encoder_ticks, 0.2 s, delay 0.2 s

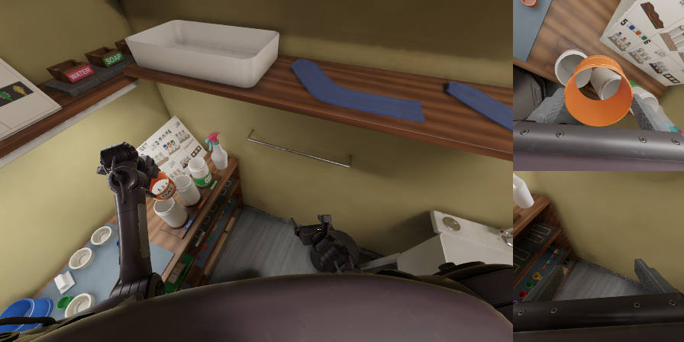R joints -14 63 -62 121 49 -33 42, 360 -238 987, 79 0 -62, 0 -100 0, 104. L joints 14 6 9 102 11 -102 67, 534 337 1097, 24 6 -97, 97 -4 23, 95. Torso joints 946. Base. Head -7 53. Camera 126 -9 1649, 60 -7 -80, -12 -99 0
1892,2761,1346,3423,2602,1668,2521,104,2202,2112,2155,3204,2179,886,2809,95,946,0,0,2048,1970,2647

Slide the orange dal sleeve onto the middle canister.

1891,2761,1345,3424,2604,1669,2519,104,2443,2125,2080,2870,2209,851,2911,92,946,0,0,2048,1970,2647
